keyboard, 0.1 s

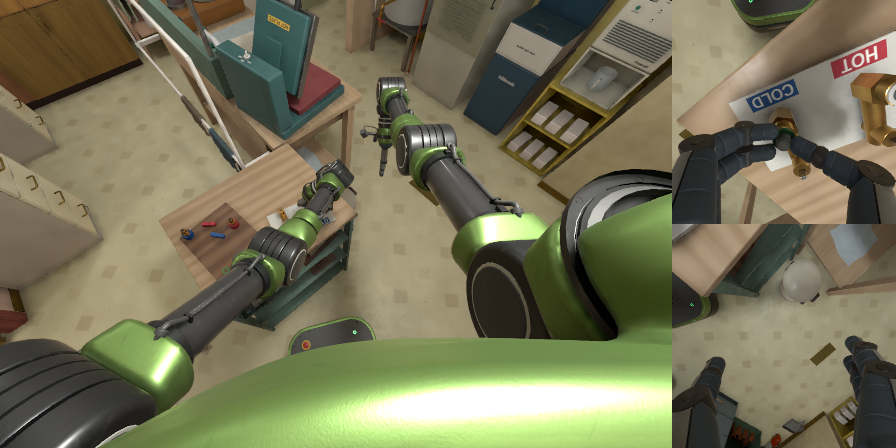R 164 753 649, -1 100 10, -3 -10 99, 126, tips 0 -75 146, 12 74 147, -12 74 147. L -75 856 476, -5 100 3, -100 -5 1, 11, tips 0 14 128, 12 -14 131, -12 -15 131. Base. Camera 919, 0 90 44, 100 0 0

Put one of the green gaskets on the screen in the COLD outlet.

L> e1 thumb 0 2 0 index 0 -2 0 middle 0 -2 0
